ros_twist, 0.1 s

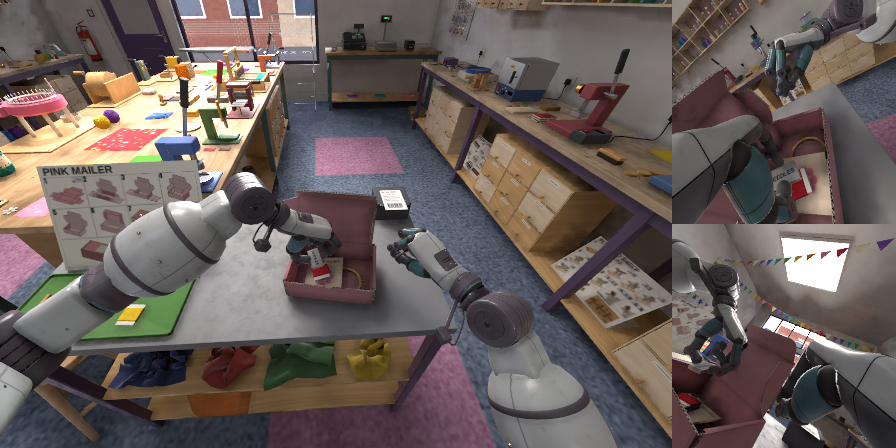R 617 -147 139, 68 40 -62, 54 30 78, 0, tips 20 48 154, 25 63 155, 9 54 93. L 629 53 92, 4 0 -100, -37 93 -2, 13, tips 24 -35 133, 26 -79 135, 9 -56 79. Base. Head 0 42. Camera 198 -1 602, 74 0 -67, 0 -100 0

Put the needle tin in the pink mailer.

right_twist: {linear: {x: 0.000, y: 0.000, z: 0.000}, angular: {x: 0.00, y: 0.00, z: 0.00}}
right_gripper: {position: 0.001}
right_thumb: {thumb_x: 0.000, thumb_y: 0.000, thumb_z: 0.000}
right_index: {index_x: 0.000, index_y: 0.000, index_z: 0.000}
right_middle: {middle_x: 0.000, middle_y: 0.000, middle_z: 0.000}
left_twist: {linear: {x: 0.034, y: -0.025, z: -0.124}, angular: {x: 0.00, y: 0.00, z: 0.00}}
left_gripper: {position: 0.000}
left_thumb: {thumb_x: 0.000, thumb_y: 0.000, thumb_z: 0.000}
left_index: {index_x: 0.000, index_y: 0.000, index_z: 0.000}
left_middle: {middle_x: 0.000, middle_y: 0.000, middle_z: 0.000}
cmd_vel: {linear: {x: 0.000, y: 0.000}, angular: {z: 0.00}}
head: {pan: 0.00, tilt: 0.00}
